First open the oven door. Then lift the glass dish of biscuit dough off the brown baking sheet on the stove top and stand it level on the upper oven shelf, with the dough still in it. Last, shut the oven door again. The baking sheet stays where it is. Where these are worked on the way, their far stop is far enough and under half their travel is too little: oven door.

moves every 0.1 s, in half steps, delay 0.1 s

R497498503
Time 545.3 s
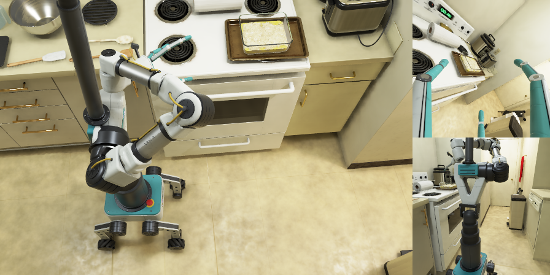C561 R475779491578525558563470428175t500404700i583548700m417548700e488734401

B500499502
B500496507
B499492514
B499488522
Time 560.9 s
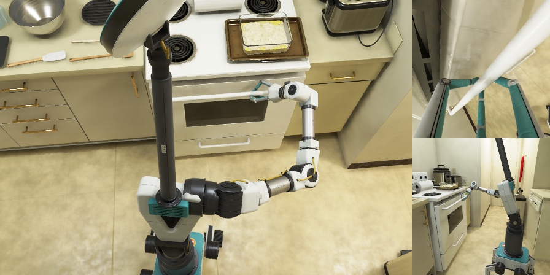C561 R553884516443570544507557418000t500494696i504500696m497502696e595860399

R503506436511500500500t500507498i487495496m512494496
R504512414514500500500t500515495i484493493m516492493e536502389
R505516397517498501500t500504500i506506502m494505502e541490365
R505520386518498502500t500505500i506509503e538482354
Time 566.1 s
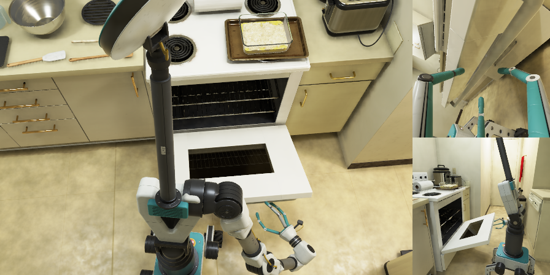C561 R573967400441505580500600494099t500444700i548528700m452527700e551903323

R556384469479502498500t500489500i510506500m490506500
R543362493475504496500t500494500
R538352505475504496500
R533348518475504496500
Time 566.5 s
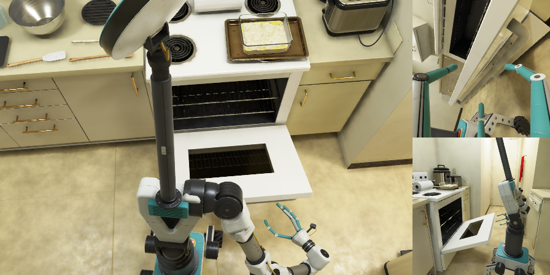C561 R583952392441514580502599484131t500428700i562536700m438536700e553894310

R530350529476504498500
R523354545476506498500
R515360557479506498500
R506368574482506498500
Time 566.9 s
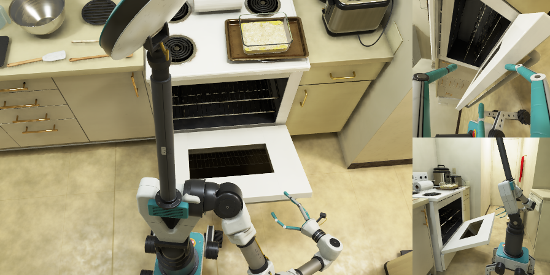C561 R589930396444527578503595469132t500427700i563536700m437536700e555881297

R500378588483506497500
R494386599486506497500
R491390604487508495500
R490392606487508495500
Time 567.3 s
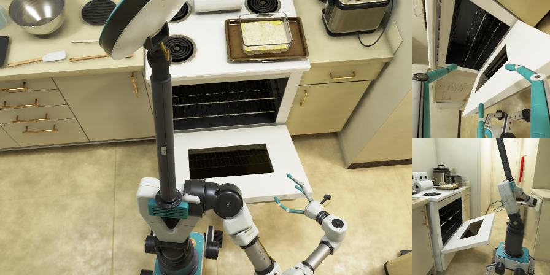C561 R590910409447537576504591459132t500427700i563536700m437536700e562873294

R488392607487508495500
R488392607487506495500
R488392607487506495500
R488394607487506495500
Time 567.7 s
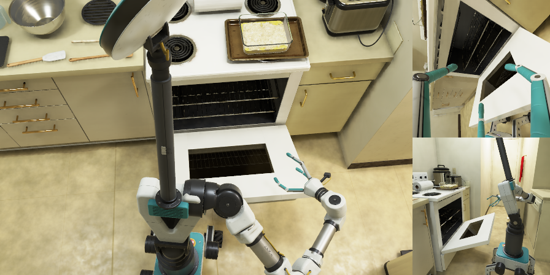C561 R588894427451544575505587451132t500427700i563536700m437536700e573866298

R488394607487508495500
R487392609487508495500
R487394609487508495500
R484392608487508493500
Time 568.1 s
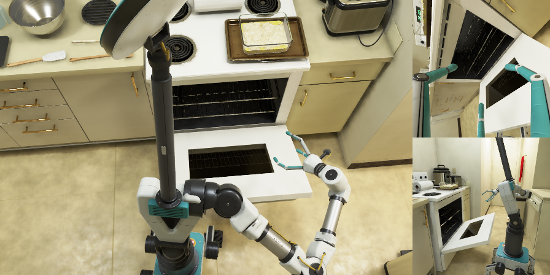C561 R587878444454552573505583444132t500427700i563536700m437536700e588855309

R484394608487508493500
R481392608487510493500
R478394608487510493500
R475394608488512490500
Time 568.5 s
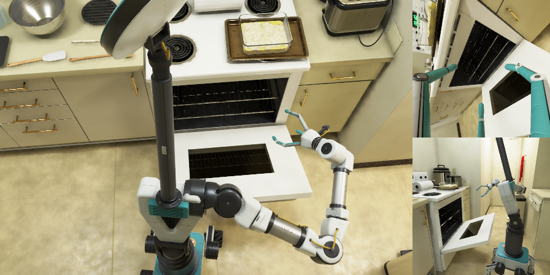C561 R585862462459559570506578438132t500427700i563536700m437536700e602842325

R473394608486512488500
R470394608488512487500
R468394607488512487500
R468394607489514486500
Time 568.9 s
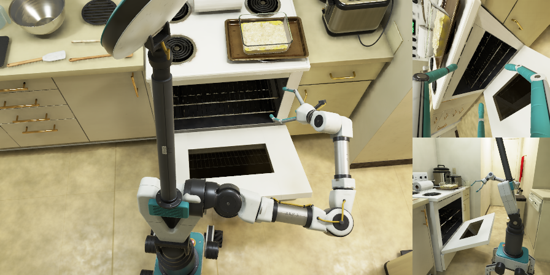C561 R582846479467566567506573432132t500427700i563536700m437536700e609828346

R466394606488514484500
R464396608488514484500
R464398611488514484500e473402649
R465406615488514484500e457404647
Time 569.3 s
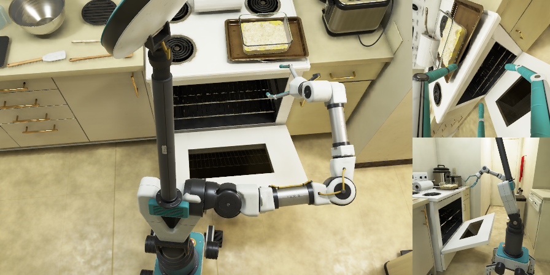C561 R578830497477573564507567426132t500427700i563536700m437536700e610812370

R465418621486514485500
R466432628488512487500
R468444632489510488500
R472458631490508487500e409438640
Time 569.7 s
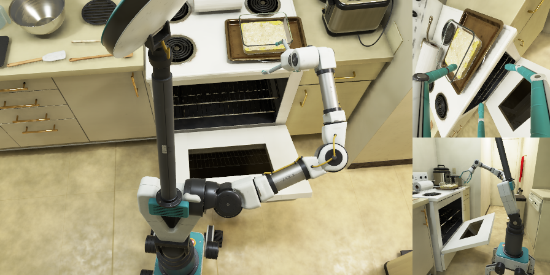C561 R573817516487580559506560421132t500427700i563536700m437536700e601796394

R475470622492506488500
R479480597495504491500
R484486567497502494500
R492490535
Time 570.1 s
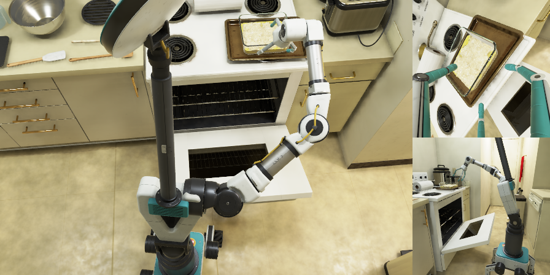C561 R570812536494584555507555417132t500427700i563536700m437536700e587786414

hold
R499496501501502499500
hold
hold
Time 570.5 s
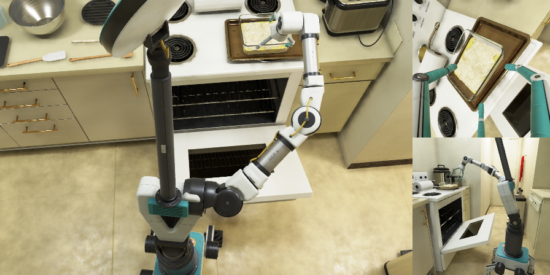C561 R569811541495584554507555416132t500427700i563536700m437536700e582784419

R496496498500500500500
hold
hold
R497498497
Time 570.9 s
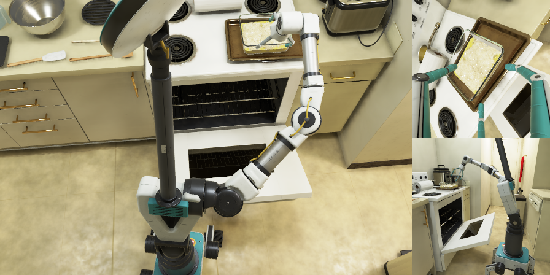C561 R569811541495584554507555416132t500427700i563536700m437536700e582784419

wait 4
R496508501
R495520510497500500500
R494544522494500500500
R492560532493502498500
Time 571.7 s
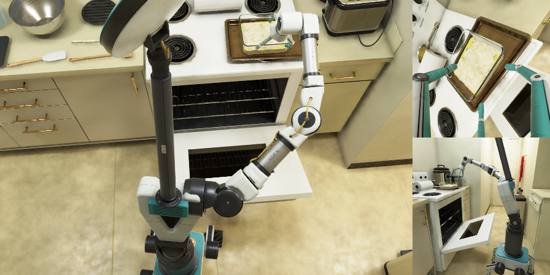C561 R569813541495584554507554416132t500427700i563536700m437536700e582785419

R490570536493502498500
R493568534
R495560530497500500500
R496554525e489536532
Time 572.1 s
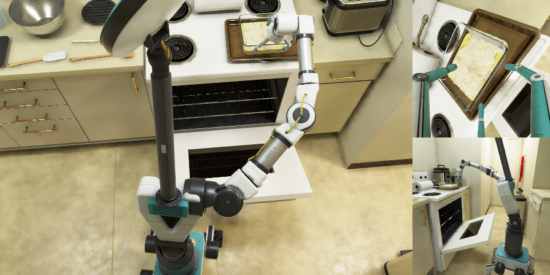C561 R568825547496586550507551414132t500427700i563536700m437536700e579789425

R497544520
R495536515
R495522510
hold
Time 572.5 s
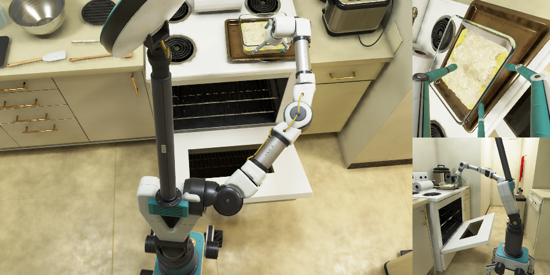C561 R568832551496587550507550414132t500427700i563536700m437536700e578792427

hold
hold
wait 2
Ri500499499
R496496498m499500500
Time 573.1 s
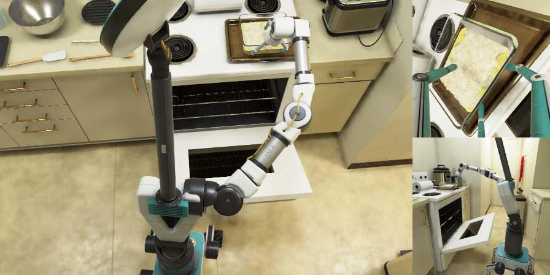C561 R567833551496586550507550414133t500427700i563537699m437536700e578792428

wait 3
Rt500520500i501500501m501499500
Rt500528501i498498501
Rt500528500i496497502
Rt500528497i499499501m501499500
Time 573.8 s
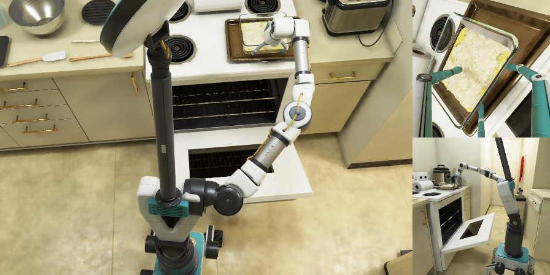C561 R567833552496586550507550414120t500447700i564537699m437536700e578792428

Rt500527495i501500500
Rt500527493i499498499
Rt500526491i498497498
Rt500525489i497497498
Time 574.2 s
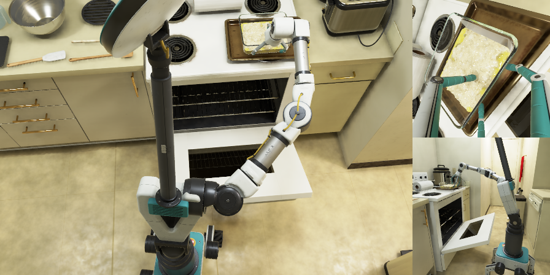C561 R567833552496586550507550414095t500484695i563537700m438536699e578792428

Rt500524488i497497499
Rt500522486i498498501
Rt500520486i499498503
Rt500520484i500498504
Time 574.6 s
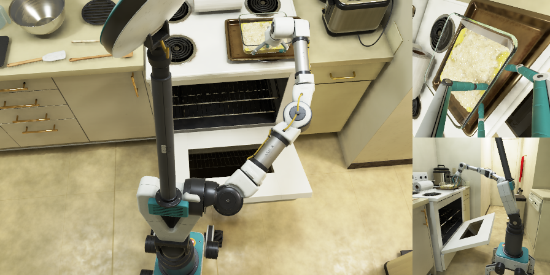C561 R567833552496586550507550414092t500514681i561536698m438536699e578792428

Rt500520484i500496504
Rt500520483i501492503m500493501
Rt500519483i500487501m501486502
Rt500519483i500482499m501481502
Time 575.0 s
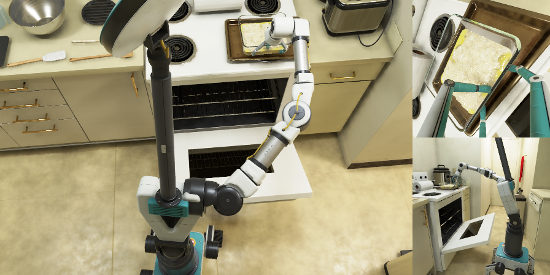C561 R567833552496587550507550413101t500520677i563541701m438542699e577792429

Ri505481497m502477502
R499496496506500500500
R499496496510500499500
R500494494518502499500
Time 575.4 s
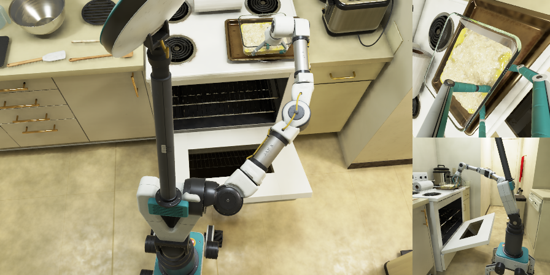C561 R567833551495587549507549413099t500519678i563540699m438540699e577792429

R499494493524502499500
R500494492533502500500
R499494490538500500500i498494501m501494500
R500494489544500500500i496490503m501490500
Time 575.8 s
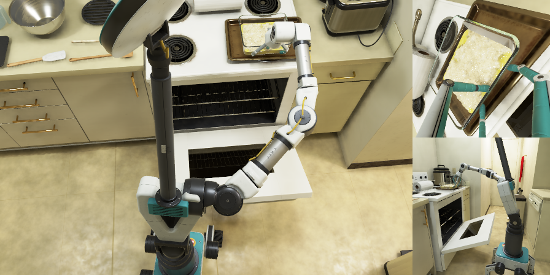C561 R567833551495583556506556418099t500518679i564540698m437540699e583794423

R499496487545500501500i494483504m502485501
R499494487544500503500i493474505m504476502e557544435
R499494490539500504500i489472504m509473503
R497494494537498504500i485469502m512471503
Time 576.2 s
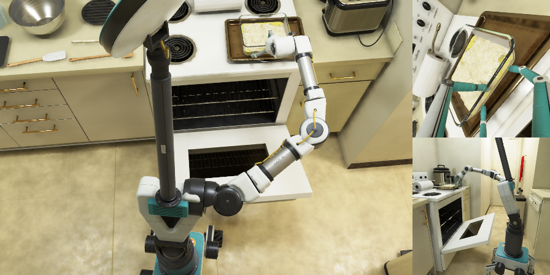C561 R568831550495569572506572431102t500516681i564545699m436544698e593797412

R496488496532498502500
R495480494527498502500
R495470494521498502500
R493460496
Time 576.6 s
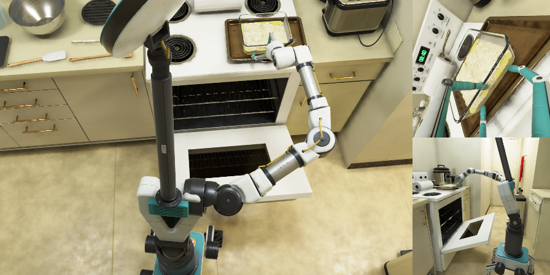C561 R568831550494559580505581441098t500511684i564544699m436544698e597801406

R495448494
R495434491511500500500
R495430489
R492432486
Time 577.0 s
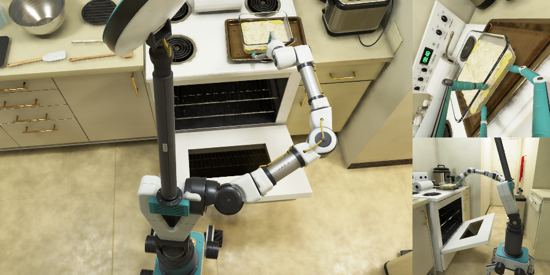C561 R568827550494558581505582442100t500512684i564546699m436546698e597800405

R495450489513500502500
hold
R496474493
R496480493514500500500
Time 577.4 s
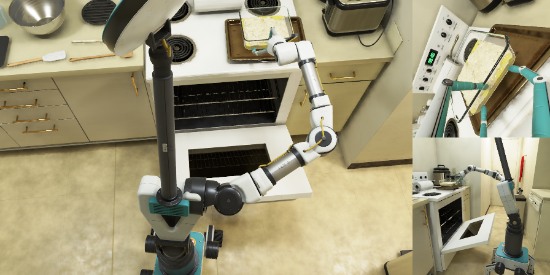C561 R568821549494557582505582443100t500512684i564546699m436546698e597797405

R495482494514500500500
Re504518502
R495484494514500500500
R495484494
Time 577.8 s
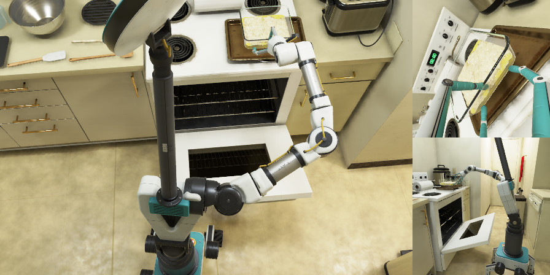C561 R568820549494556583504583444100t500512684i564546699m436546698e597798404

hold
R495482494513500502500
hold
hold
R496484487
